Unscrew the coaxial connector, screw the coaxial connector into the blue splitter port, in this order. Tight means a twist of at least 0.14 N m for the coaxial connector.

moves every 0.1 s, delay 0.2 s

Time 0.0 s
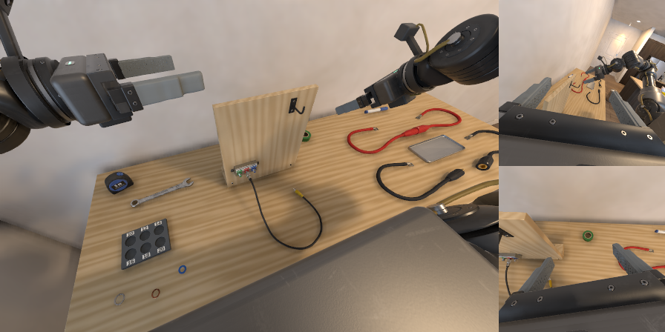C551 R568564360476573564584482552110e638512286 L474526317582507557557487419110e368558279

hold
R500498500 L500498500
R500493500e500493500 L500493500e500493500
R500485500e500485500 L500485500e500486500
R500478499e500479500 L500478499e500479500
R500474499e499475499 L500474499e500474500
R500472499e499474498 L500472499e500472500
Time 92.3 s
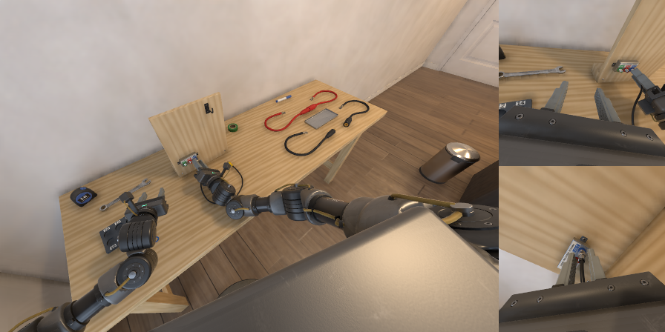C551 R438649381437500578559565548021e537624317 L408642336471542586595500532050e383628232

R500500500537500454500
R500499500537500454500
R500500500537500455500e490484514
R500500500538500454500
R500500501537500454500
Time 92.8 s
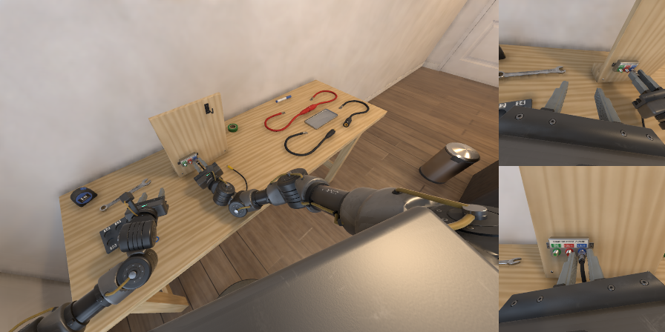C551 R438649381437500578573467560020e534616324 L408642336471542586595500532050e384628232

R500500501528500465496
R500500500512500485500
R500499500494500508488
R500500500477500529500
R500500500467500541500
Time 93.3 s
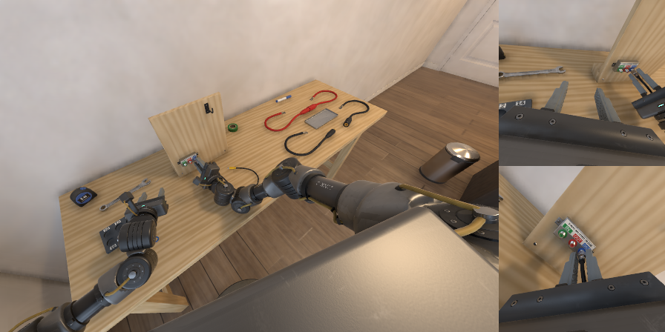C551 R438649381437500578541415533013e530610329 L408642336471542586595500532050e384628232

R500500500463500545500
R500500500462500547500e508514489
R500500500463500547500
R500500500463500546500
R500500500463500546500
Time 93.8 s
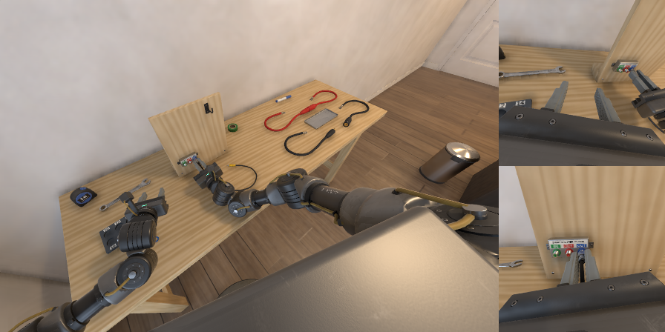C551 R437649381437500578578492563012e534617324 L408642336471542586595500532050e383628232

R500500500463500546500
R500500500463500546500
R501500500471500535504e502509489
R501500500485501518500
hold
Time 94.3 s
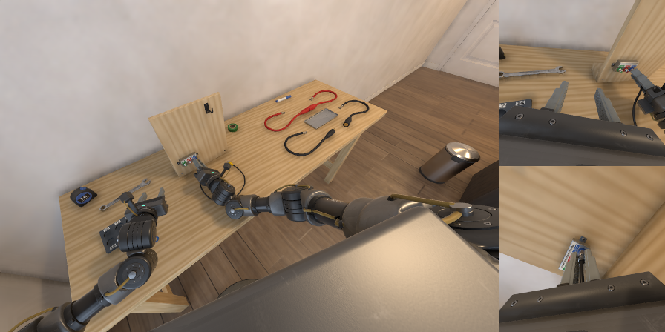C551 R437649381437500577545581537013e537624316 L408642336471542586595500532050e383628232

hold
hold
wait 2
R500500500502500498507
R500500500506500493510
R500500500517500478507
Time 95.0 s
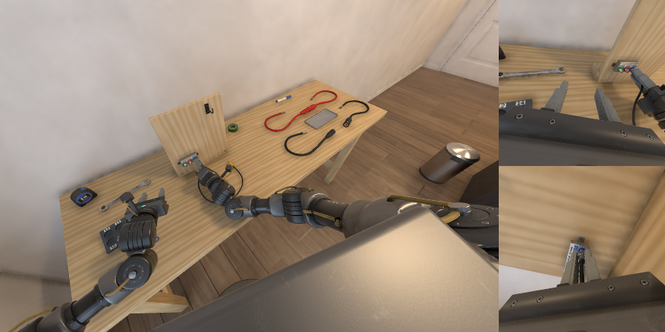C551 R438649381437500578538588530013e537625315 L408643336471542586595500532050e384628232

R500500500529500464500
R500500500536500456500
R500500500537500455500
R500499500537500455500
R500499500537500454500e492483516
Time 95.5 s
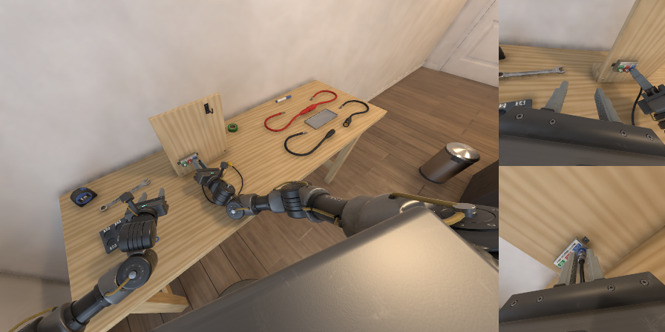C551 R437649381437500578568547555020e536622319 L408642336471542586595500532050e383628232

R500500500537500454500
R500500501536500455500
R500500500537500455500
R500500500535500457496
R500500500521500474500
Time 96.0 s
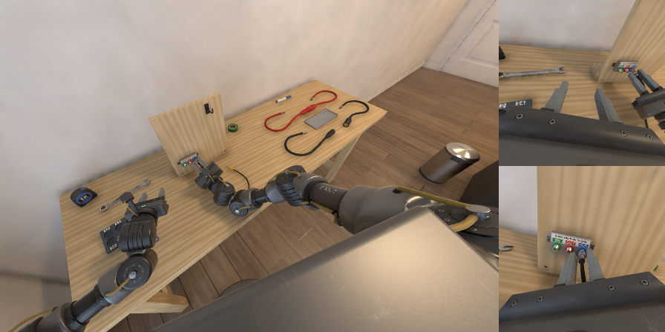C551 R438649381437500578567449554020e533614326 L408643336471542586595500532050e383628232

R499499500503500496491
R500500500484500520500
R500500500471500536500e507511494
R500500500464500544500
R500500500463500546495
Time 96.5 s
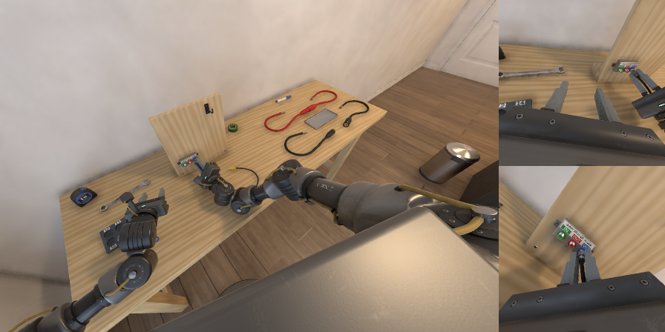C551 R438649381437500578548421539012e531612328 L408643336471542586595500532050e383628232

R500500500463500546504
R500500500463500546500
R500500500463500546500
R500500500463500546500e505513486
R500500500464500545500
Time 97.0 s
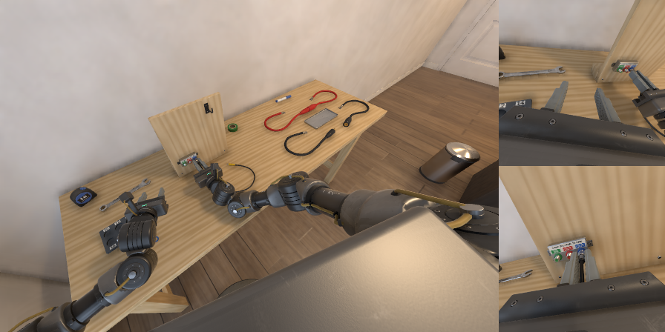C551 R437649381437500578577513562013e535619322 L408642336471542586595500532050e383628232

R500500500466501542507
R500500500479501525500
R500500500496500504510
R500500500516500481507
R501500500529500464500
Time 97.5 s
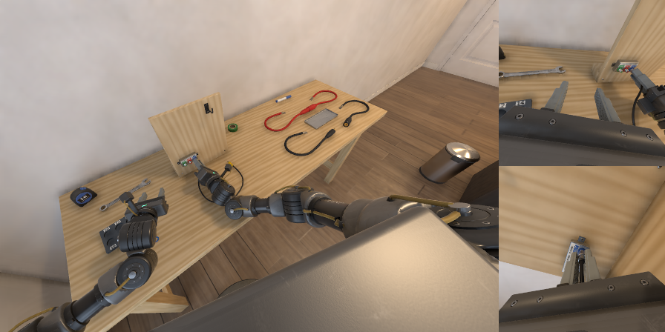C551 R437649381437500578540586532013e537625315 L408642336471542586595500532050e383628232

R500500500536500456500
R500500500537500454500e494483517
R500500500537500454500
R500499501537500455500
R500500501537500454500
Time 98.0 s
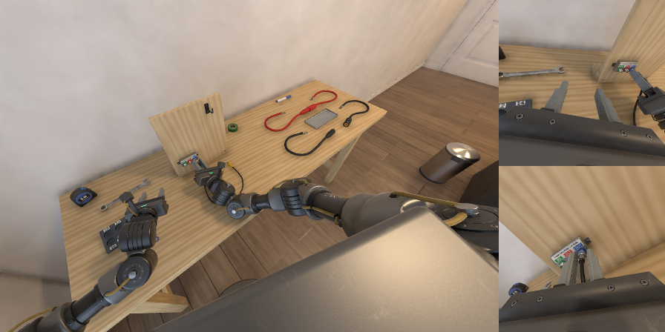C551 R437649381437500578574529560020e535620321 L408642336471542586595500532050e383628232

R500500500537500454500
R500500500537500454500
R500500500534500458496
R500499501521500475500
R500499500504500496488e497496502
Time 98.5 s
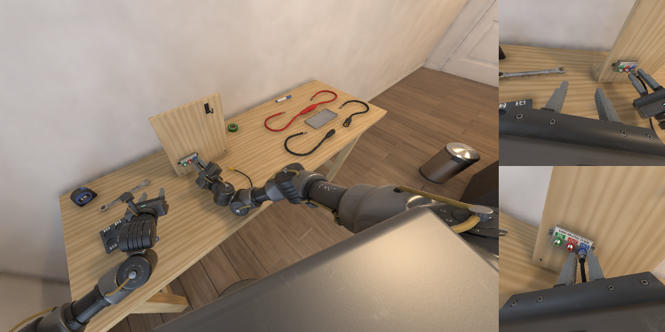C551 R438649381437500578557432546020e532613327 L408642336471542586595500532050e383628232

R500500500484500519500
R500500500471500536500
R500500500464500545500
R500500500463500547500
R500500500463500546500
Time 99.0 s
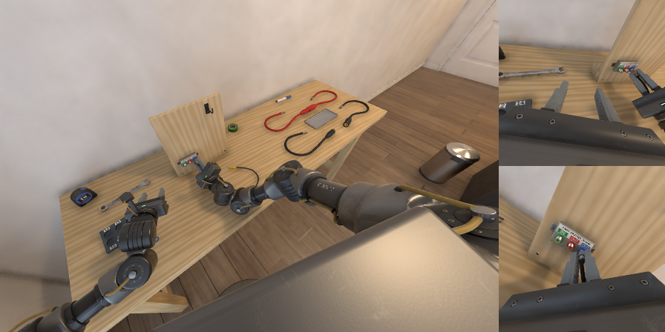C551 R437649381437500578559434547012e531613327 L408642336471542586595500532050e383628232

R500500500463500546504
R500500500463500546500e506513488
R500500500463500546500
R500500500463500545500
R500500500465500543500
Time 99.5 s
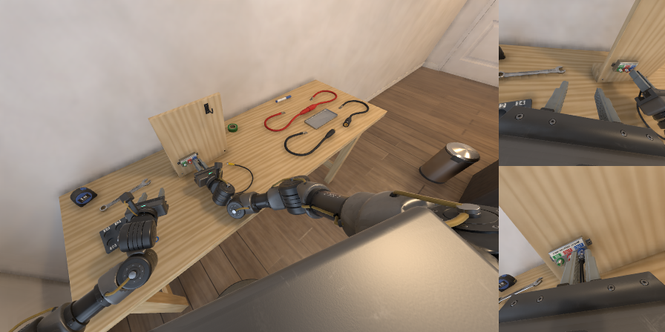C551 R437649381437500578573533559013e535621320 L408642336471542586595500532050e383628232

R500500500477500528500
hold
hold
R500500500500501500500
hold
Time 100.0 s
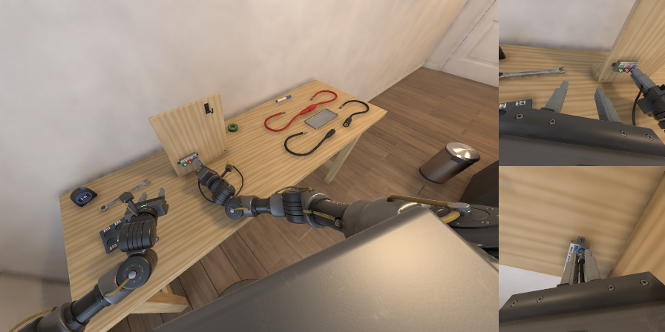C551 R437649381437500578537588530013e537625315 L408642336471542586595500532050e384628232

R500500500500500500500
R500500500501500499507
R500500500503500497500
R500500500511500486510
R500500500523500470507
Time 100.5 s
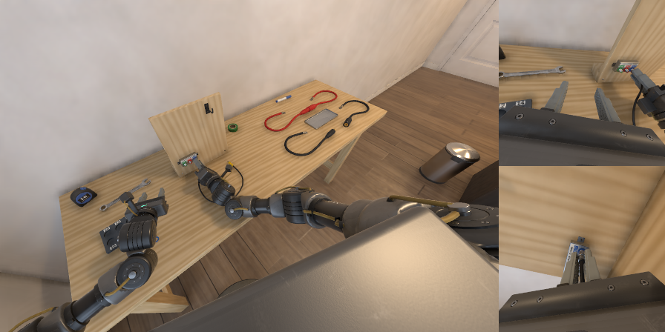C551 R437649381437500578538587531013e537626315 L408642336471542586595500532050e384628232

R500500500533500459500
R500500500537500455500e494484517
R500500500537500455500
R500500500537500455500
R500500500537500454500
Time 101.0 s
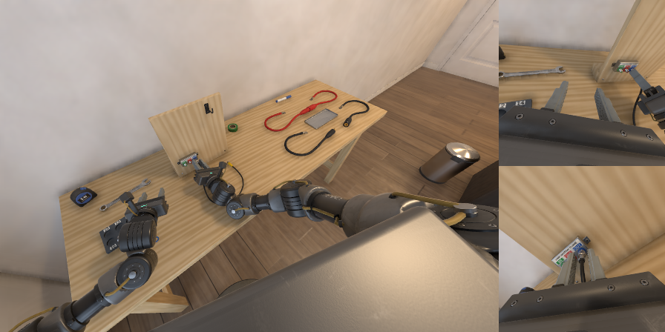C551 R437649381437500578572538558022e536621320 L408642336471542586595500532050e383628232

R500500500537501454500
R500500501537501454500
R500500500536500455500e490482513
R500499500528500465496
R500499500512500484500
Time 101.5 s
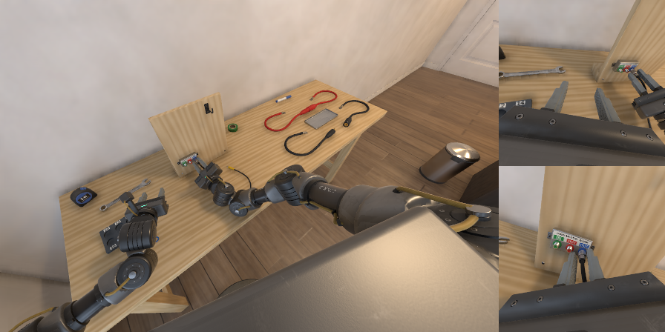C551 R438649381438500578562439550020e532614326 L408642336471542586595500532050e383628232

R500500500493500508480
R500500500477500529500
R500500500467500541500
R500500500463499546500
R500500500462499547500
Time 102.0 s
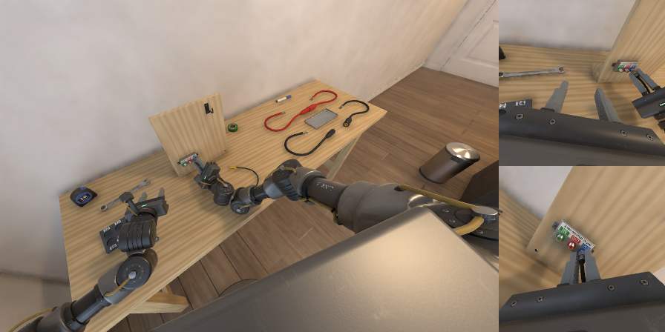C551 R437649381438500578554427543012e531612328 L408642336471542586595500532050e383628232

R500500500463500547500
R500500500465501544500e505513487
R500500500470500538500
R501500500476500531500
R501500499481500523500
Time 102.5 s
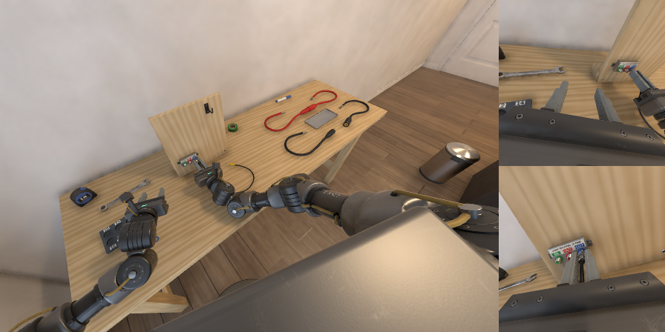C551 R437649381437500578576521561013e535620321 L408642336471542586595500532050e383628232

R501500499487500515500
R501500499494500508500
hold
hold
R500500499496500505500
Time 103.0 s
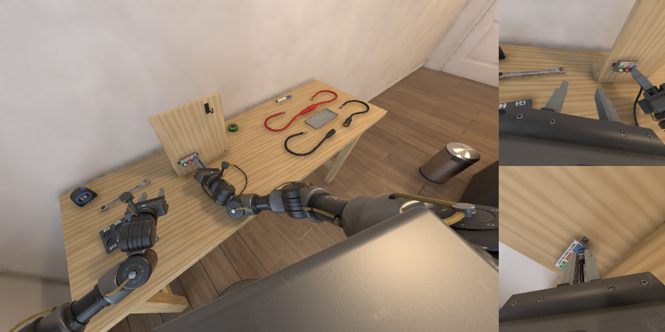C551 R438649381437500578561563549013e537623318 L408642336471542586595500532050e384628232

R500500499492500510500
R500500500493500508500
hold
hold
hold
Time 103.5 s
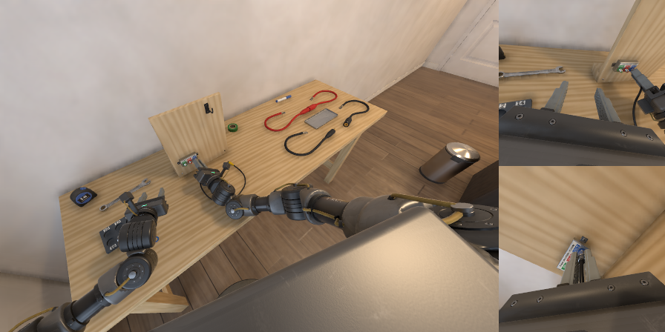C551 R437649381437500578554572544012e537624317 L408642336471542586595500532050e383628232

R501500500495500506500
R501500500492500511500
R501500500493500509500
hold
hold
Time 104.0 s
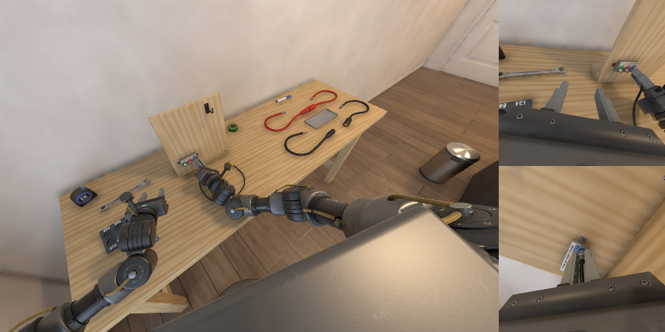C551 R437649381437500578547579539012e537624316 L408642336471542586595500532050e384628232

R500500499495501506500
R500500499492501510500
R500500499493500509500
hold
hold
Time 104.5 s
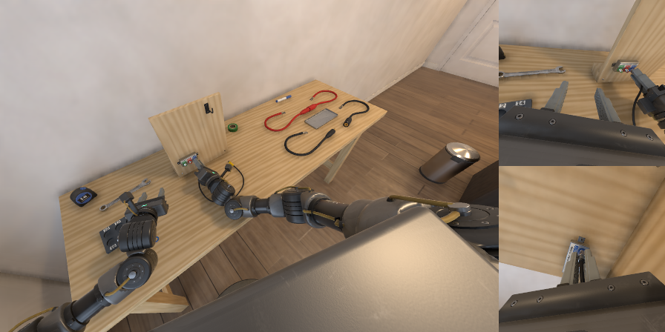C551 R437649381437500578539586531012e537625315 L408642336471542586595500532050e383628232

hold
R501500500
hold
R501500500498500503500
R501500500496500505500
hold
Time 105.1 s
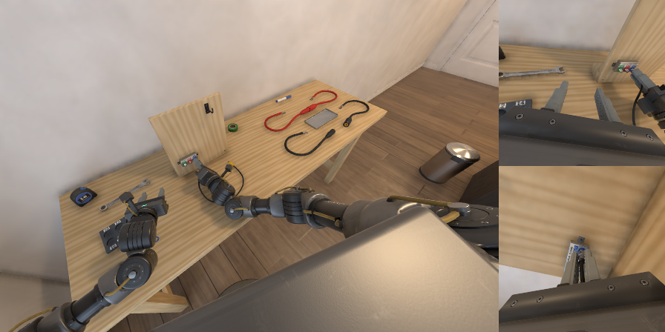C551 R437649381437500578538588530012e537626315 L408642336471542586595500532050e384628232

hold
hold
R501500500500500501520
hold
hold
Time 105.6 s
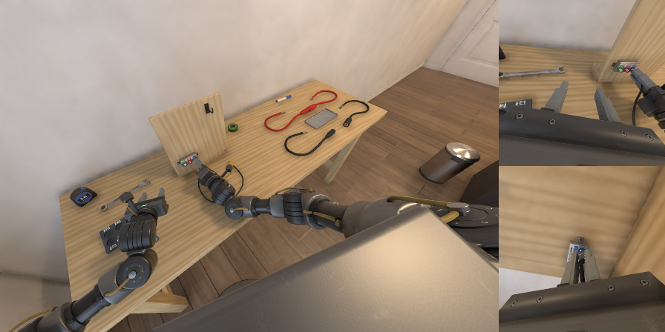C551 R437649381437500578534590527012e537626314 L408642336471542586595500532050e384628232

hold
R499499499505500493500
R500500499515500481500
R500500499523500472500e498490512
R501500500526501469500
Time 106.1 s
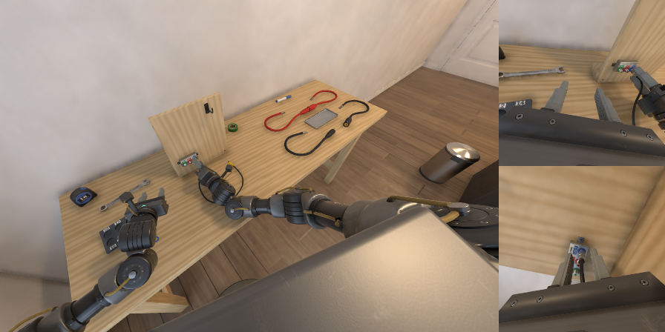C551 R438649381437500578540586532032e537626314 L408642336471542586595500532050e383628232

R500499499526500468500
R500500498526500468500
R502498498520499474509
R504498494510497483500
R507494493503495489511
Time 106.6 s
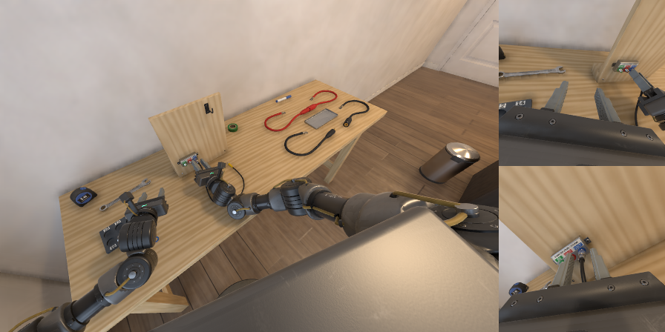C551 R438649380437500578573532560032e536621320 L408642336471542586595500532050e384628232

R509491492500494491500
R510488496500493490500
R512487499499492489500
R514488505499491488500e531469528 L502501505501499499505
R516491509499491488500 L507502514502498498500
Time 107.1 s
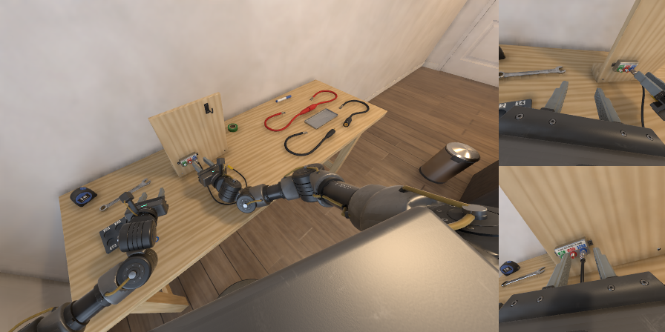C551 R442645378431510572572513568043e546615329 L408642336471542586595500532050e383628232

R515496513500491488504 L514503522504498497505
R514502515499491488500 L520504526506497496500
R510505516499492489505 L524506528507497495505
R505507515499493490500 L526507530507496494500
R500509512499493491500 L525508530507496494504
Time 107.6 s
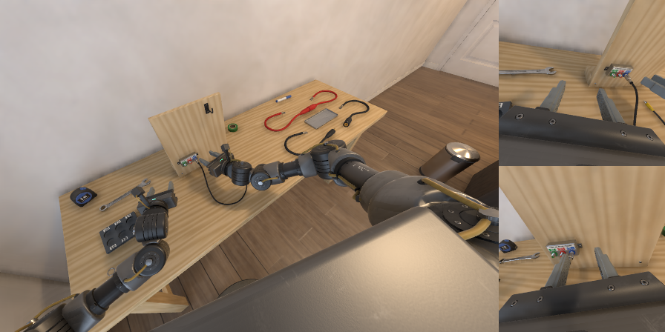C551 R449643383425526560562500578048e560601340 L414644345469538587593493536064e390631237

R496509509499494492500 L522509529506497495500
R494508505500495493500 L518509525505497496505
R492506502500496494500 L515508522505498496500
R494503500500498496503 L512507519504498496500
L510505516503499498500
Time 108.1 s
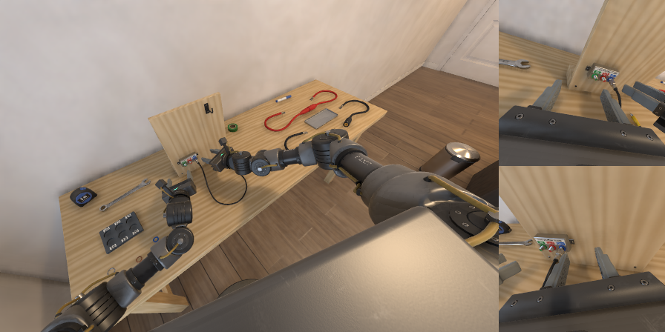C551 R448647388423537552553492584048e559594344 L425648360467531589590481540073e406634248

L507504511
R500500500 L503502504500500500500
hold
hold
L500500500
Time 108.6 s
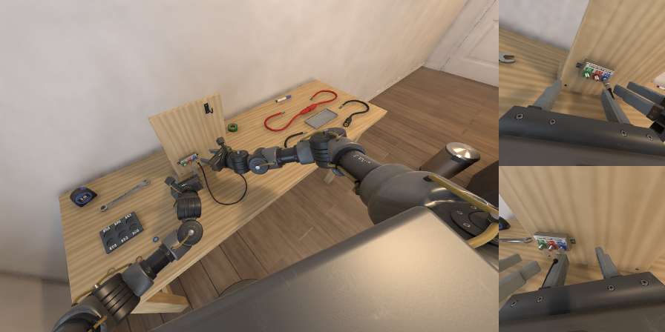C551 R447648388424539551552491585051e557592344 L428650366467529590589477540073e413633253

hold
hold
hold
hold
R497500500 L499502504501500499500
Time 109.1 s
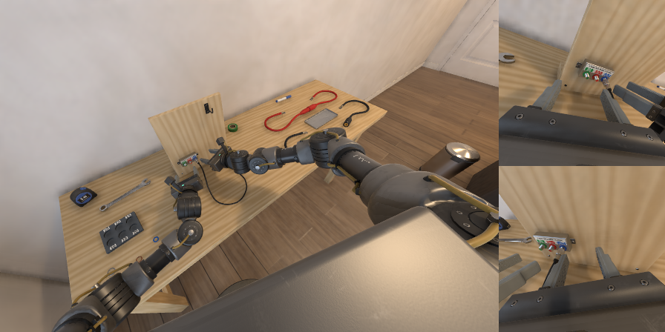C551 R447648388423539551552491585051e557593344 L429650366467529590589477540073e413633253

R494501501 L499504509501500498500
R493501503 L498506514502500498500
R493500505 L497506515502500498500
R493500506 L495504515502500498500
R495500505 L494502514501500498500
R497500503 L494501512501500498500
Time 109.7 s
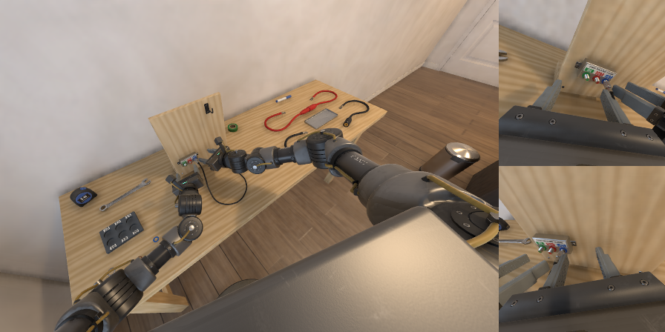C551 R445648389423539551552491585051e554593344 L428653370467528590588474540073e415633256

L496501509501501498500
R497500498 L500499507
R495501495 L504498506
R493502493 L508497506
R491503490 L510496508
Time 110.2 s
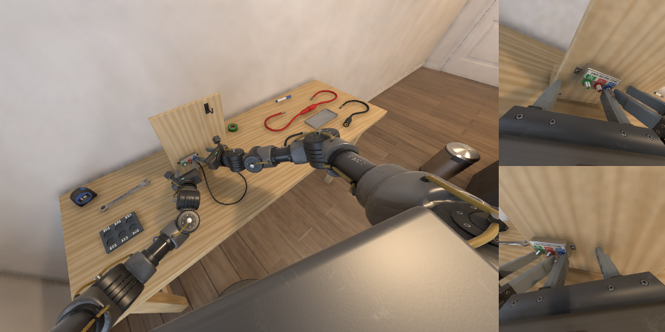C551 R443648391424539551552491585051e552593344 L425653376469527591587470539073e415631259

R489504488499498500500 L513496509
R487504486 L515495510
R487504486499497500503
hold
R487504487498496501500
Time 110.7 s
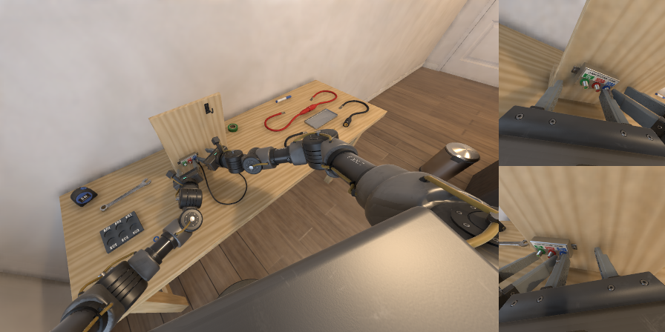C551 R443648390425539554554489583047e552594344 L426653377467527590586471541068e417631260

hold
L513496510501503500500
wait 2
R487506486 L514494509
R486507485 L514491509
R487509485496495503500 L514489508499504503500
